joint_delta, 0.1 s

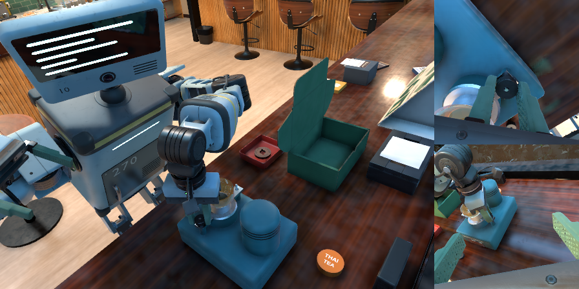R joints 74 82 14 138 -73 77 34, 344 -283 322, 77 49 -42, 51 -86 -7, 110. L joints 131 -4 -86 67 -76 99 17, 493 -81 133, 1 -1 -100, -82 -57 0, 26. Torso joints 427. Base. Camera 846 -325 650, -58 55 -60, 74 66 -12

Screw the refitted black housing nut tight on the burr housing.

L489499517498485512253493 B500500500
